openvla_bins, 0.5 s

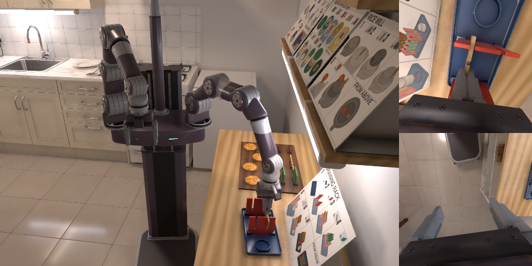R -221 31 1260, 0 89 46, 100 -1 3, 94. L 278 316 1361, 0 89 46, -100 -2 4, 5. Base. Camera 998, 0 -89 -46

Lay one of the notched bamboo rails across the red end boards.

128 128 128 128 128 128 255 128 137 132 128 128 128 0 128 128 128
